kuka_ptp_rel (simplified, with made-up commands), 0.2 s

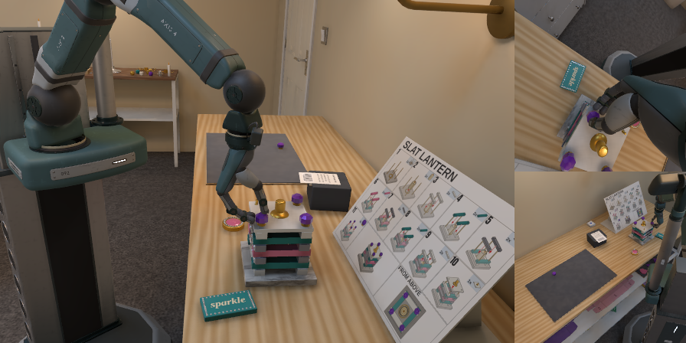R joints -20 30 95 54 157, 577 192 161, 44 41 -80, -58 -55 -60, 16, tips 14 32 124, 21 63 126, 4 64 125. Torso joints 615. Base. Camera 1082 -292 545, -67 63 -39, 67 74 5

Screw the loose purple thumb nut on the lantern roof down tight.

PTP_REL {A1 1.67, A2 0.92, A3 -1.57, A4 0.79, A5 -22.86}
GRIP(20.8)
SET_thumb({thumb_x 0.4, thumb_y -1.2, thumb_z 0.0})
